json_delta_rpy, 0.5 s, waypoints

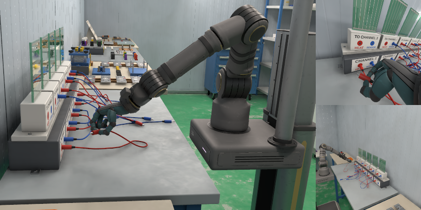R 515 180 88, 40 35 -85, 65 -76 0, 2, tips 15 28 90, 16 48 91, 6 38 53. Base. Camera 504 1140 439, -16 -95 -26, -99 15 5

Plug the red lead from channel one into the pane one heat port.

{"arm": {"position": {"x": 50.4, "y": -130.7, "z": 49.9}, "rotation": {"roll": -1.4, "pitch": 1.2, "yaw": -27.9}, "grip": 0.00, "thumb": {"thumb_x": 1.0, "thumb_y": 7.9, "thumb_z": -3.1}, "index": {"index_x": 1.5, "index_y": -7.7, "index_z": -4.1}, "middle": {"middle_x": 0.0, "middle_y": 0.0, "middle_z": -0.5}}, "base": {"forward": 0.0, "left": -0.2, "turn_left": 0.0}}
